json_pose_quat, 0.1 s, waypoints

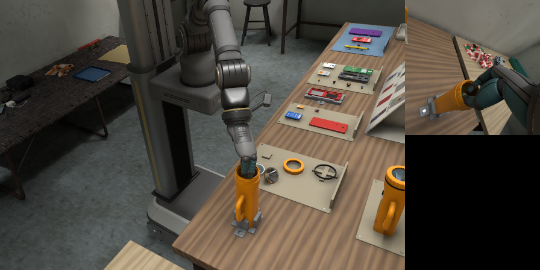R 491 -403 946, 0 0 -100, 64 -77 0, 4, tips 13 27 103, 14 48 104, 5 38 53. Camera 766 -883 1460, -51 63 -59, 81 58 -8
{"arm": {"position": [0.491, -0.403, 0.946], "rotation": [0.000, 0.940, 0.341, -0.001], "gripper": 0.004, "thumb": [0.013, 0.027, 0.103], "index": [0.014, 0.048, 0.104], "middle": [0.005, 0.038, 0.053]}}

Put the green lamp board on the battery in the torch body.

{"arm": {"position": [0.490, -0.404, 0.961], "gripper": 0.013, "thumb": [0.013, 0.022, 0.105], "index": [0.013, 0.055, 0.105], "middle": [0.005, 0.037, 0.057]}}
